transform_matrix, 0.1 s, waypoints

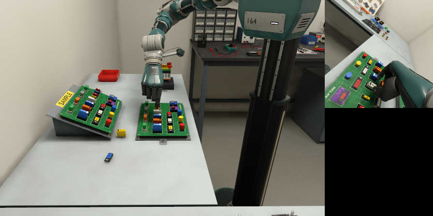R 349 -216 78, 0 0 -100, 65 76 0, 10, tips 15 29 124, 15 65 125, 6 43 73, -10 41 63, -22 40 57. Base. Camera 876 419 456, -59 -68 -44, -76 65 1
matrix: -0.761 0.649 -0.002 0.349 0.649 0.761 0.003 -0.216 0.003 0.002 -1.000 0.078; gripper: 0.010; thumb: 0.015 0.029 0.124; index: 0.015 0.065 0.125; middle: 0.006 0.043 0.073; ring: -0.010 0.041 0.063; little: -0.022 0.040 0.057
base: 0.000 0.000 0.000

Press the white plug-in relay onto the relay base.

matrix: -0.770 0.638 -0.003 0.350 0.638 0.770 0.005 -0.216 0.006 0.002 -1.000 0.079; gripper: 0.011; thumb: 0.015 0.028 0.124; index: 0.015 0.066 0.125; middle: 0.006 0.043 0.074; ring: -0.010 0.041 0.065; little: -0.021 0.040 0.059
